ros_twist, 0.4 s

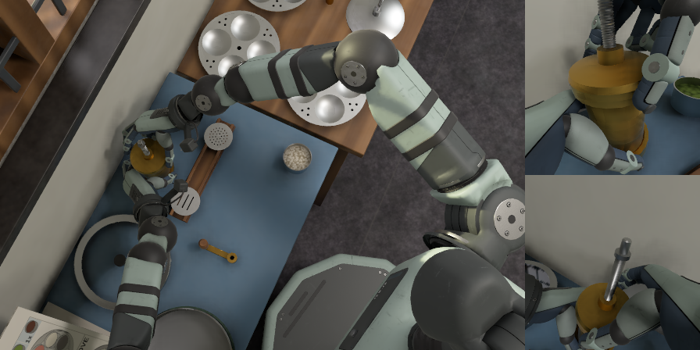R 609 -5 102, -17 54 -82, 96 28 -1, 70, tips 13 -3 104, 20 80 106, 5 80 106, -9 34 54. L 608 -4 16, 12 -66 -74, -98 -19 1, 64, tips 13 -1 105, 20 -76 106, 6 -77 105, -9 -36 46. Base. Camera 252 124 1272, 13 -19 -97, -80 -61 1

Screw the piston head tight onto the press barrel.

right_twist: {linear: {x: 0.004, y: 0.000, z: 0.000}, angular: {x: 0.00, y: -0.01, z: 0.87}}
right_gripper: {position: 0.067}
right_thumb: {thumb_x: 0.000, thumb_y: -0.010, thumb_z: 0.000}
right_index: {index_x: 0.000, index_y: -0.012, index_z: 0.000}
right_middle: {middle_x: 0.000, middle_y: -0.007, middle_z: -0.001}
right_ring: {ring_x: 0.000, ring_y: 0.000, ring_z: 0.000}
left_twist: {linear: {x: 0.001, y: 0.001, z: 0.000}, angular: {x: 0.00, y: 0.00, z: 0.00}}
left_gripper: {position: 0.048}
left_thumb: {thumb_x: 0.003, thumb_y: 0.000, thumb_z: 0.000}
left_index: {index_x: 0.000, index_y: 0.000, index_z: 0.000}
left_middle: {middle_x: -0.002, middle_y: 0.001, middle_z: 0.000}
left_ring: {ring_x: 0.000, ring_y: 0.000, ring_z: 0.000}
cmd_vel: {linear: {x: 0.000, y: 0.000}, angular: {z: 0.000}}
